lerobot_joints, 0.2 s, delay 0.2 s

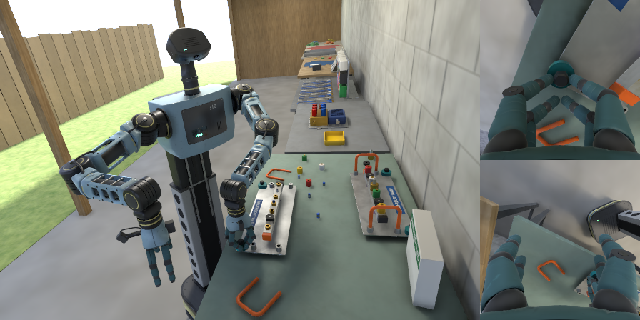R joints 52 73 -51 97 -99 93 45, 459 -417 1030, 0 1 -100, -91 42 0, 112, tips 18 -65 131, 19 65 131, -19 65 131, -19 -65 131. L joints 70 -15 -99 54 -104 76 138, 431 -135 892, 0 0 -100, 40 92 0, 21, tips 19 20 130, 19 -17 131, -19 -8 129, -19 10 129. Torso joints 794. Base. Camera 1120 -601 1607, -73 54 -43, 63 76 -12
{"right_j1.pos": 52.4, "right_j2.pos": 73.4, "right_j3.pos": -50.8, "right_j4.pos": 97.0, "right_j5.pos": -99.5, "right_j6.pos": 93.5, "right_j7.pos": 44.5, "right_grip.pos": 100, "right_thumb_x.pos": 18.5, "right_thumb_y.pos": -64.8, "right_thumb_z.pos": 131.4, "right_index_x.pos": 18.6, "right_index_y.pos": 64.8, "right_index_z.pos": 131.0, "right_middle_x.pos": -18.6, "right_middle_y.pos": 64.5, "right_middle_z.pos": 131.1, "right_ring_x.pos": -18.6, "right_ring_y.pos": -64.7, "right_ring_z.pos": 131.0, "left_j1.pos": 70.5, "left_j2.pos": -14.8, "left_j3.pos": -98.9, "left_j4.pos": 54.3, "left_j5.pos": -103.7, "left_j6.pos": 75.8, "left_j7.pos": 138.5, "left_grip.pos": 19, "left_thumb_x.pos": 18.6, "left_thumb_y.pos": 20.2, "left_thumb_z.pos": 130.3, "left_index_x.pos": 18.6, "left_index_y.pos": -17.2, "left_index_z.pos": 130.6, "left_middle_x.pos": -18.6, "left_middle_y.pos": -7.7, "left_middle_z.pos": 128.6, "left_ring_x.pos": -18.6, "left_ring_y.pos": 9.6, "left_ring_z.pos": 128.8, "t1.pos": 794.5, "forward.pos": 0.0, "left.pos": 0.0, "turn_left.pos": 0.0}

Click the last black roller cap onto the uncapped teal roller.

{"right_j1.pos": 52.4, "right_j2.pos": 73.4, "right_j3.pos": -50.8, "right_j4.pos": 97.0, "right_j5.pos": -99.5, "right_j6.pos": 93.5, "right_j7.pos": 44.6, "right_grip.pos": 100, "right_thumb_x.pos": 18.5, "right_thumb_y.pos": -64.1, "right_thumb_z.pos": 131.0, "right_index_x.pos": 18.6, "right_index_y.pos": 64.2, "right_index_z.pos": 131.0, "right_middle_x.pos": -18.6, "right_middle_y.pos": 64.6, "right_middle_z.pos": 130.7, "right_ring_x.pos": -18.6, "right_ring_y.pos": -64.8, "right_ring_z.pos": 130.9, "left_j1.pos": 72.4, "left_j2.pos": -13.4, "left_j3.pos": -97.9, "left_j4.pos": 57.6, "left_j5.pos": -103.0, "left_j6.pos": 77.5, "left_j7.pos": 139.9, "left_grip.pos": 14, "left_thumb_x.pos": 18.6, "left_thumb_y.pos": 17.6, "left_thumb_z.pos": 131.3, "left_index_x.pos": 18.6, "left_index_y.pos": -14.1, "left_index_z.pos": 130.7, "left_middle_x.pos": -18.6, "left_middle_y.pos": -10.3, "left_middle_z.pos": 131.1, "left_ring_x.pos": -18.6, "left_ring_y.pos": 12.0, "left_ring_z.pos": 131.2, "t1.pos": 794.5, "forward.pos": 0.0, "left.pos": 0.0, "turn_left.pos": 0.0}
